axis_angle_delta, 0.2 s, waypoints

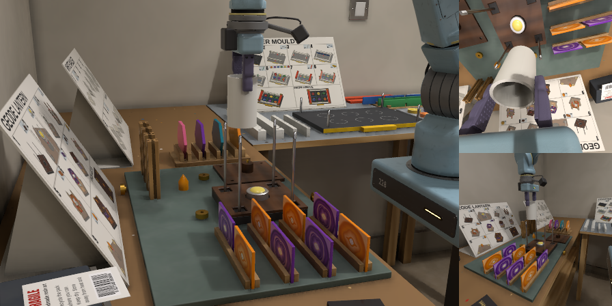R 547 65 267, 1 0 -100, 0 100 0, 53. Base. Camera 806 905 406, -25 -92 -29, -97 26 0

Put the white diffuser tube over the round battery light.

position: -3.2 -1.5 -2.9; rotation: -0.63 0.77 0.11 0.4; gripper: 4.3
base: 0.0 0.0 0.0
